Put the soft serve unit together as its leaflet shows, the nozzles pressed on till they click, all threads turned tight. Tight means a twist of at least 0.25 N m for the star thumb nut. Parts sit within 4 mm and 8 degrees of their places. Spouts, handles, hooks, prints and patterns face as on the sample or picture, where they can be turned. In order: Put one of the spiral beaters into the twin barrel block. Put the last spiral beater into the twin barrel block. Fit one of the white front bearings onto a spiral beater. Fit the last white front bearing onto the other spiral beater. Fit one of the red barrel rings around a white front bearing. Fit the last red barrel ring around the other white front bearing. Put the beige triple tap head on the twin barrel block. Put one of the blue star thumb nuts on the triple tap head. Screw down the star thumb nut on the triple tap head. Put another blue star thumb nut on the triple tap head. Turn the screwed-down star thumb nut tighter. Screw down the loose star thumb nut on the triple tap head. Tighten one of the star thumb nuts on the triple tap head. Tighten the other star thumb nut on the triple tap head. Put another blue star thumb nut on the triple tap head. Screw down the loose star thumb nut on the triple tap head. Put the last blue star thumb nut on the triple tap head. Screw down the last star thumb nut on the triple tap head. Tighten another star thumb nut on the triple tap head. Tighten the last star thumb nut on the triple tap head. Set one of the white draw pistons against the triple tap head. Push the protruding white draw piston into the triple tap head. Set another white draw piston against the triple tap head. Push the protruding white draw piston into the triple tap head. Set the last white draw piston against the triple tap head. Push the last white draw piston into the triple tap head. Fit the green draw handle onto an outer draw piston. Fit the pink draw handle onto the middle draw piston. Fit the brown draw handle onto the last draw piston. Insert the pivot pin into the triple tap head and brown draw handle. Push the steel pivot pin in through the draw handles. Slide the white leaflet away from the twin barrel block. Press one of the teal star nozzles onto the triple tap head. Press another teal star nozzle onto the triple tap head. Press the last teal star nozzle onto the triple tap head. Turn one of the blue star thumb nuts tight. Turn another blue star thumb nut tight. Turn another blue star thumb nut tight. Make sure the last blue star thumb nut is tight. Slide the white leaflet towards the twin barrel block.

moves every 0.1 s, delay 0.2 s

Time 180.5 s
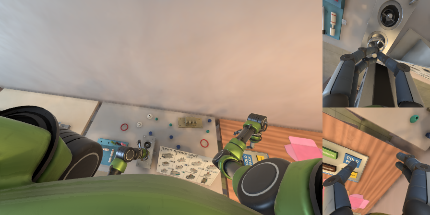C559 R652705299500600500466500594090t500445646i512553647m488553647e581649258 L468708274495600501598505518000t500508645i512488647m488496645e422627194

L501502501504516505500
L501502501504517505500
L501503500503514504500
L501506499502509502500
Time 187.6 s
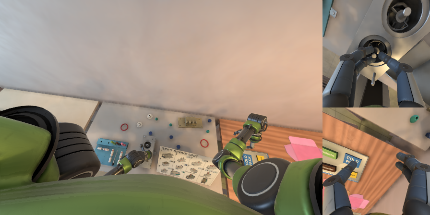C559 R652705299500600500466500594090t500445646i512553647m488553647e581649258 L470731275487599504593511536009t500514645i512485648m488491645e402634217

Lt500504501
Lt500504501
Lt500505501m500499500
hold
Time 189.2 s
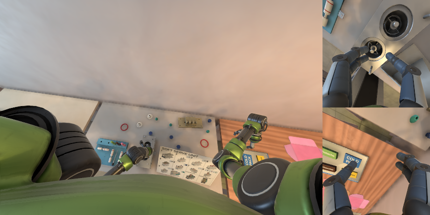C559 R652705299500600500466500594090t500445646i512553647m488553647e582649258 L471720280485599500588513545038t500530646i512475647m488475647e408635213

L478499584499488501500t500499500
L475505586500489500500
L473510586500490500500
L474514585501490499500
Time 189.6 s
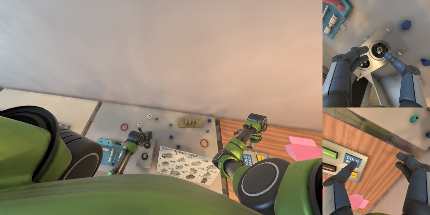C559 R651705299500600500466500594090t500445646i512553647m488553647e581649258 L468716304484599495580516558036t500528645i512474647m488475647e433645217

L476517585501491498500
L479520584502490498500
L484523584503490497500
L492526583503489496500
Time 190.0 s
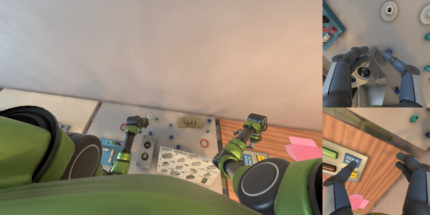C560 R652705299500600500466500594090t500445646i512553647m488553647e581649258 L461720331486599493573516566036t500527645i512474647m488475647e446653238

L505529580504488495500
L518531571505487495500
L533531556506486494500
L538529538506486494500
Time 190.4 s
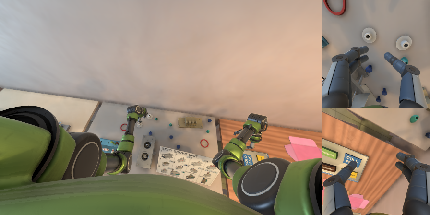C560 R652705299500600500466500594090t500445646i512553647m488553647e581649258 L458729358491599493565511575036t500527645i512474647m488475647e448655264

L533525520506488494500
L522519507504491496500
L511513501503494497500
L505507499
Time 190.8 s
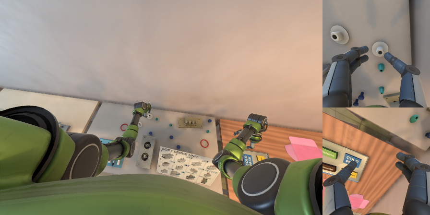C560 R652705298500600500466500594090t500445646i512553647m488553647e581649257 L469738373497600497554504584036t500527645i512474647m488475647e450652279

hold
hold
hold
hold
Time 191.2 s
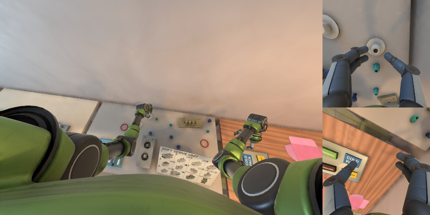C560 R652705298500600500466500594090t500445646i512553647m488553647e581649257 L472742374500600500549500587036t500527645i512474647m488475647e451651280

hold
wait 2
L499503499
L498508499
L498514499
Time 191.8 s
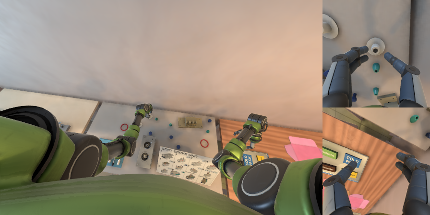C560 R652705298500600500466500594090t500445646i512553647m488553647e581649257 L472742374500600500549500587036t500527645i512474647m488475647e451651280

L499517499
L499517499
L499515499
hold
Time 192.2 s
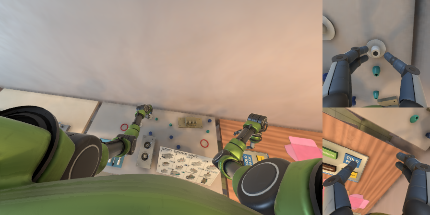C560 R652705298500600500466500594090t500445646i512553647m488553647e581649257 L472746374500600500549500587036t500527645i512474647m488475647e451651282

hold
L499501499
Lt500496500i500505500m500504500
Lt500495500i500506500m500505500
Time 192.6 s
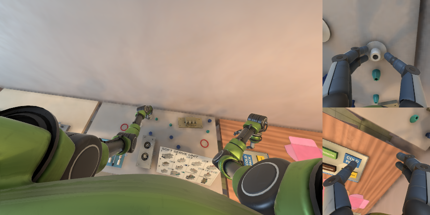C560 R652705298500600500466500594090t500445646i512553647m488553647e581649257 L471749374500600500549500587036t500527645i512474647m488475647e452650284

Lt500495500m500505500
Lt500495500i500506500m500505500
Lt500495500i500506500m500505500
Lt500495500i500506500m500505500
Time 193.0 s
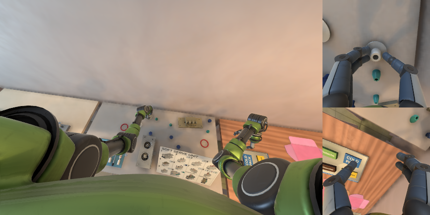C560 R652705298500600500466500594090t500445646i512553647m488553647e581649257 L471749374500600500549500587026t500522645i512479647m488479647e452650284

Lt500495500i500506500m500505500
Lt500499500i500506500m500505500
Lt500497499i500503499m500502499
Lt500493497i500505497m500504498
Lt500488495i500507496m500506497
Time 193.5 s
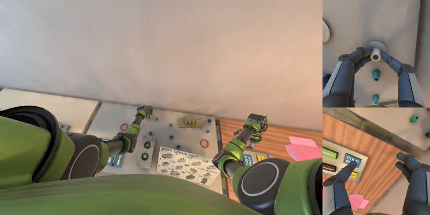C560 R652705298500600500466500594090t500445646i512553647m488553647e581649257 L471749374500600500549500587017t500519646i512485648m488484647e452650284

Li500508496m500507497
Lm500508497
hold
hold
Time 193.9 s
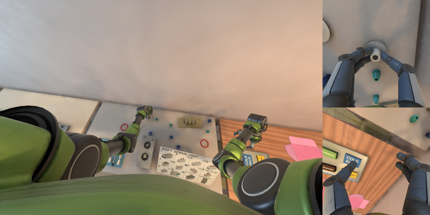C560 R652705298500600500466500594090t500445646i512553647m488553647e581649257 L471749374500600500549500587015t500517645i512486646m488484646e452650284

L500492499
L500484496500501500500
L501473485500503500500
L501464471500506500500
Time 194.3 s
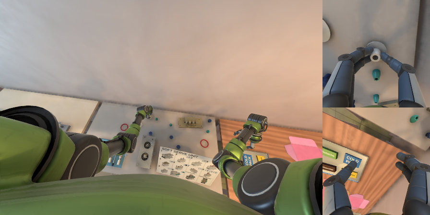C560 R652705298500600500466500594090t500445646i512553647m488553647e581649257 L471748374500600500549500587015t500517645i512486646m488484646e452650284

L501458453500507500500
L501455440500508500500
L500453431500508500500
L499452428499508500500
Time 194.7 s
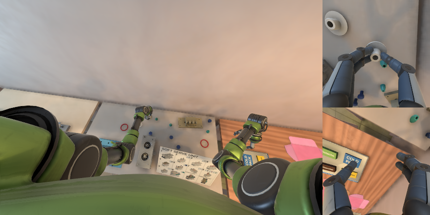C560 R652705298500600500466500594090t500445646i512553647m488553647e581649257 L472738364500600500554500584015t500517645i512486646m488484646e450653271

L498452428499509500500
L497453427499509500500
L497458425499509500500
L498465422499509500500
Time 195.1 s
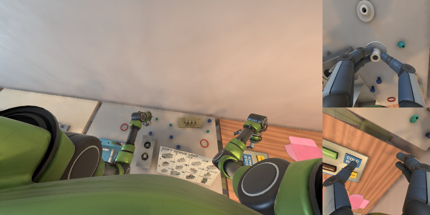C560 R652705299500600500466500594090t500445646i512553647m488553647e581649258 L472723343499600500562500579015t500517645i512486646m488484646e446655247

L500477419499509499500
L501491418500509499500
L502508426500509499500
L503521438500508500500
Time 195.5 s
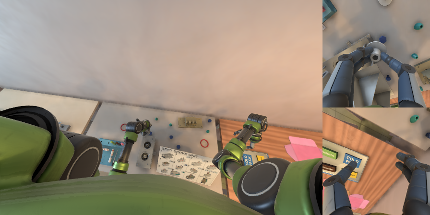C560 R652705299500600500466500594090t500445646i512553647m488553647e581649258 L471712318500600500569500572015t500517645i512486646m488484646e441649224

L502526458500506500500
L501525476
L500518489499502500500
L500511495
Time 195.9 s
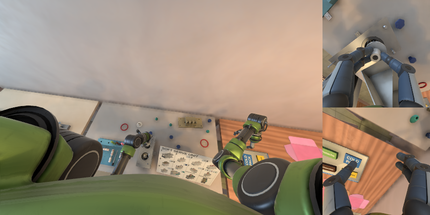C559 R652705299500600500466500594090t500445646i512553647m488553647e581649259 L472718300500600500575500566015t500517645i512486646m488484646e432641209

hold
hold
L499500499
hold
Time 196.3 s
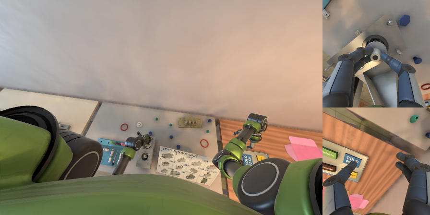C560 R652705299500600500466500594090t500445646i512553647m488553647e581649258 L472722298500600500576501565015t500517645i512486646m488484646e431641209

hold
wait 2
L498503500500500499500
L498507500
L498511500
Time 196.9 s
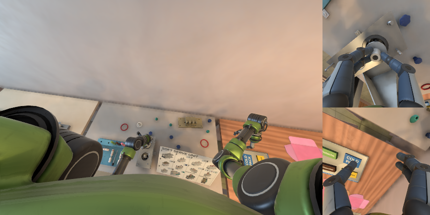C559 R652705299500600500466500594090t500445646i512553647m488553647e581649258 L472722298500600499576501565015t500517645i512486646m488484646e431641209

L499513499
L499514500
L499515499
L499514500
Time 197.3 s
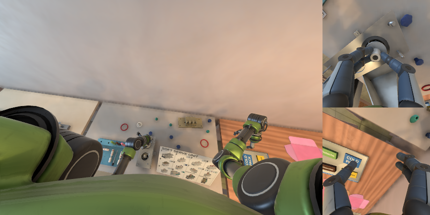C559 R652705299500600500466500594090t500445646i512553647m488553647e581649258 L472725298500600499576500565015t500517645i512486646m488484646e432641209

L499512499
L499508499
hold
hold
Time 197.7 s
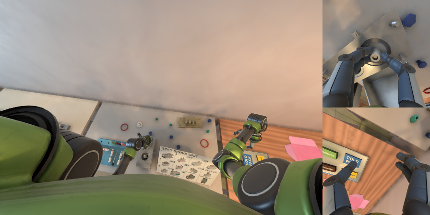C559 R652705299500600500466500594090t500445646i512553647m488553647e581649258 L472730298500600499576500565015t500517645i512486646m488484646e433642210

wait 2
Lt500495499i500504499m500505499
Lt500501500i500501500m500501500
Lt500502500i500498500m500498500
Lt500503500i500497500m500497500
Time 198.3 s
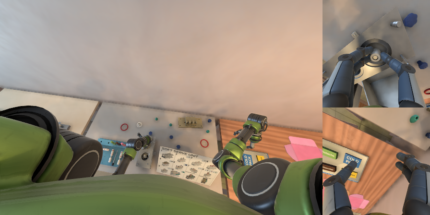C559 R652705299500600500466500594090t500445646i512553647m488553647e581649258 L472730298500600499576500565015t500517645i512485646m488484646e433642211

Lt500503500i500496500m500496500
Li500496500m500496500
Li500495500
Lt500502500m500498500
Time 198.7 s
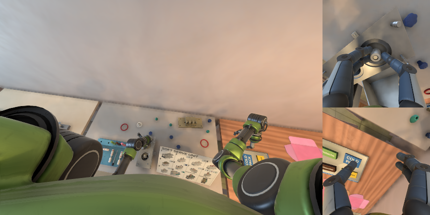C559 R652705299500600500466500594090t500445646i512553647m488553647e581649258 L472730298500600499576500565021t500520645i512483647m488481647e433642211

hold
Lm500499500
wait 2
L499493499
L499484500t500505501i500496500m500496500
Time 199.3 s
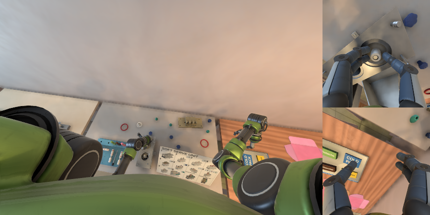C559 R652705299500600500466500594090t500445646i512553647m488553647e581649258 L472730298500600499576500565027t500522645i512478647m488478647e433642211

L497472503500499500500
L493464509500497500500t500504500
L485464523501494500500
L477470538501492501500
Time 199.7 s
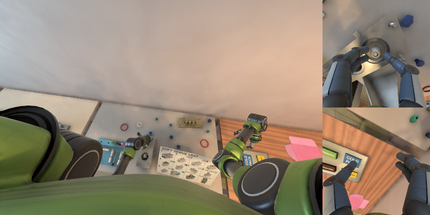C559 R652705299500600500466500594090t500445646i512553647m488553647e581649258 L471725299500600499576500565034t500526646i512475647m488475647e433642210

L471484554501490502500
L466499564500489502500
L466516569500488501500
L466527570500488500500
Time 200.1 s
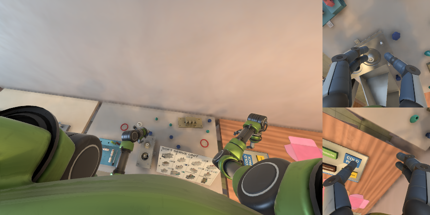C559 R652705299500600500466500594090t500445646i512553647m488553647e581649258 L465717312500600500570500572036t500527645i512474647m488474647e441644213

L467535568500489500500
L468539566501490499500
L470542561501490500500
L473542554501490500500
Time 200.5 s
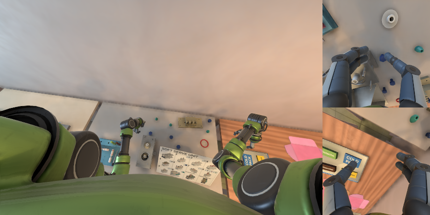C560 R652705299500600500466500594090t500445646i512553647m488553647e581649258 L455725333500600499560501580036t500527645i512474647m488474647e448652232

L481535538500492500500
L488527523500494500500
L494517510
L497510503
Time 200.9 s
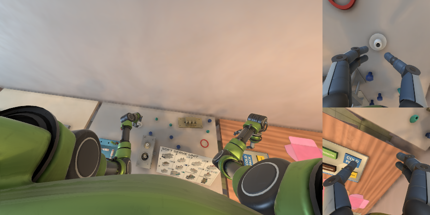C560 R652705299500600500466500594090t500445646i512553647m488553647e581649257 L447738350500600499551500586036t500527645i512474647m488474647e448655252

hold
hold
hold
hold
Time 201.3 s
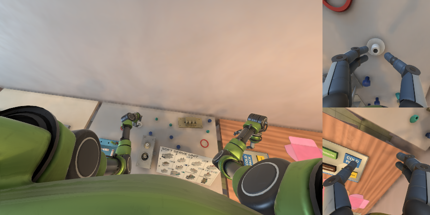C560 R652705299500600500466500594090t500445646i512553647m488553647e581649258 L446742352500600499550500587036t500527645i512474647m488474647e447655256

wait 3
L499503499
L499508499
L499514499
L499518499501499500500
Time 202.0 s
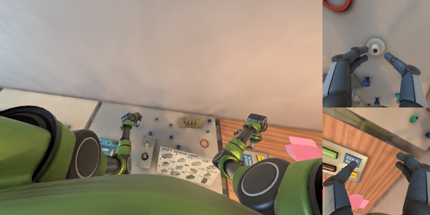C560 R652705299500600500466500594090t500445646i512553647m488553647e581649258 L446742352500600500550500587036t500527645i512474647m488474647e447655256

L499518500
L499515499
L500509499
hold
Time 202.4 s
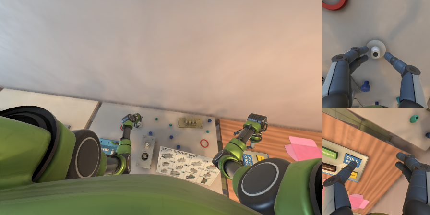C560 R652705299500600500466500594090t500445646i512553647m488553647e581649258 L446747352500600500549500587036t500527645i512474647m488474647e447655258

hold
Lt500496500i500504500m500504500
L499500499i500505500m500505500
Lt500496500i500505500m500505500
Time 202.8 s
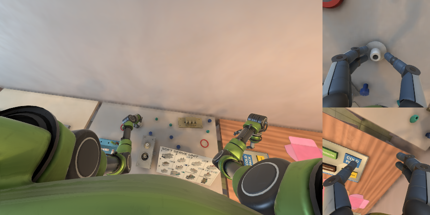C560 R652705299500600500466500594090t500445646i512553647m488553647e581649258 L446749352500600500549500587036t500527645i512474647m488474647e447655259

Lt500496500i500505500m500505500
Lt500496500i500505500m500505500
Lt500496500i500505500m500505500
Lt500496500i500505500m500505500
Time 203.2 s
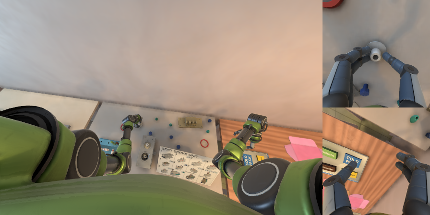C560 R652705299500600500466500594090t500445646i512553647m488553647e581649258 L446749352500600500549500587025t500522645i512480647m488480647e447655259

Lt500496500i500505500m500505500
Lt500501500i500505500m500501500
Lt500499500i500501500m500501500
Lt500495498i500503498m500504498
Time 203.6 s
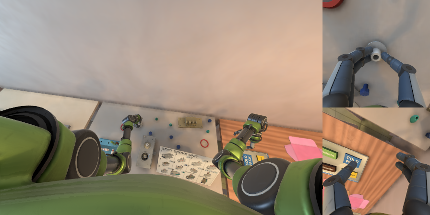C560 R652705299500600500466500594090t500445646i512553647m488553647e581649258 L446749352500600500549500587018t500519646i512485647m488484647e447655259

Lt500490497i500504498m500507498
Lt500493498i500504498m500505498
Lt500493498m500506498
Li500505499m500507498
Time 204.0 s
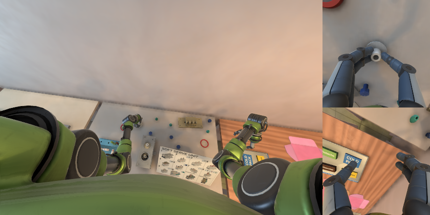C560 R652705299500600500466500594090t500445646i512553647m488553647e581649258 L446749352500600500549500587016t500518645i512486646m488484647e447655259

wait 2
L500492499500501500500i500505498
L500483497499501501500
L502469487499503503500
L505458474498504505500
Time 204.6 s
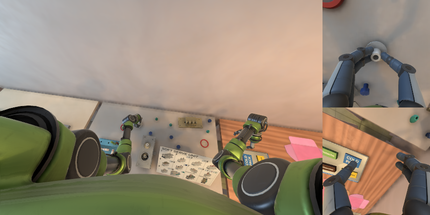C560 R652705299500600500466500594090t500445646i512553647m488553647e581649257 L446748352500600500549500587016t500518645i512486647m488484647e447655259

L507450458497505507500
L509448445497506508500
L511451435496506508500t500492497i500506498m500508497
L513456429496507507500t500490497
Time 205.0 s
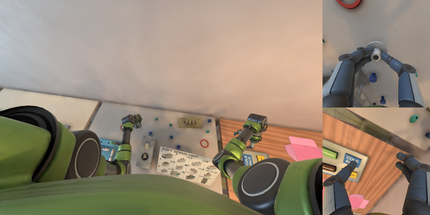C560 R652705298500600500466500594090t500445646i512553647m488553647e581649257 L448736343494600498553505585016t500518645i512486646m488485647e448655248

L515463425496509506500t500490496i500507497m500509496
L516470422496510504500
L520478420497512500500
L523485420498514497500t500491497m500509497
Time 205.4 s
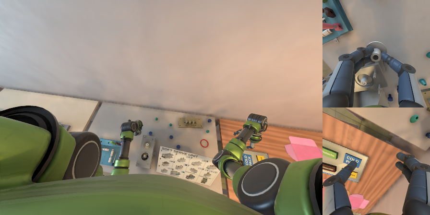C559 R652705299500600500466500594090t500445646i512553647m488553647e581649258 L452722321486599496559512580015t500517645i512486646m488485647e447651227

R499499499 L528491421499517493500
L530496423500518491500
L529501430501519489500
L526507440502518489500
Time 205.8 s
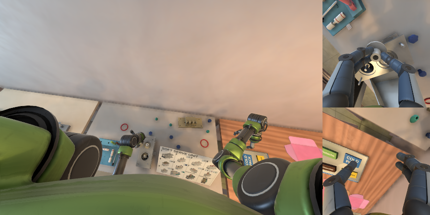C559 R652705299500600500466500594090t500445646i512553647m488553647e581649258 L460717296488599496572511569015t500517645i512487646m488485646e439640206

L518512458502514491500
L510514475502510494500
L504512488501506497500
hold
